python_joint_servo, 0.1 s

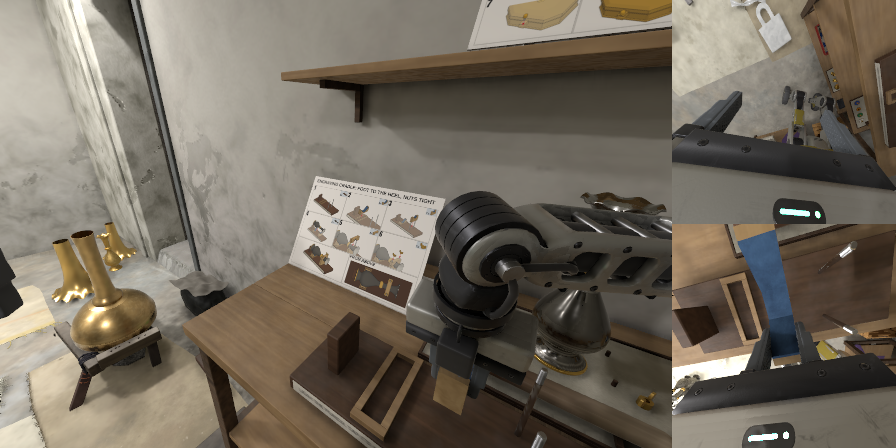R joints 96 54 -82 134 -88 105 127, 331 -205 168, 14 -16 -98, -73 -68 1, 31. L joints 148 58 -124 103 -59 101 -141, 380 300 309, 0 0 -100, 0 -100 0, 110. Torso joints 398. Base. Camera 131 -17 467, 90 -17 -39, -19 -98 0
right.servo_j([1.673, 0.941, -1.426, 2.344, -1.534, 1.825, 2.209])
right.gripper.move(0.031)
left.servo_j([2.579, 1.006, -2.157, 1.795, -1.027, 1.762, -2.453])
left.gripper.move(0.110)
torso.move(0.398)
base.move(0.000, 0.000, 0.000)

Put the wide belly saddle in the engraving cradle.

right.servo_j([1.617, 0.850, -1.491, 2.294, -1.635, 1.767, 2.248])
right.gripper.move(0.021)
